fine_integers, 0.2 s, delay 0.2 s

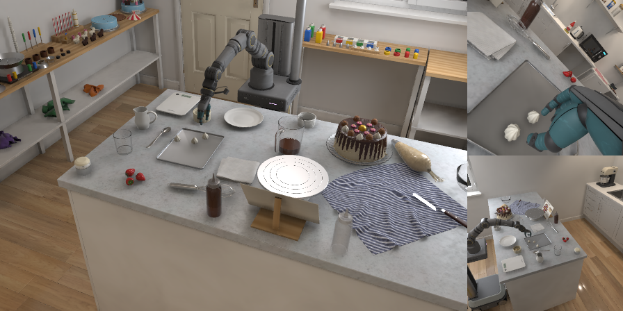R 664 -65 99, 0 0 -100, 99 -11 0, 21, tips 12 16 105, 13 63 105, 5 36 62. Base. Camera 2297 761 1162, -76 -31 -57, -39 92 1
66377,-6452,9907,-23343,-20990,56,2120,1247,1587,10462,1284,6315,10531,539,3618,6240,0,0,0

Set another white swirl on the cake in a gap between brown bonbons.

66699,-6490,5351,-23305,-21096,-17,2145,1257,1561,10463,1286,6322,10530,540,3625,6178,-3,-4,1
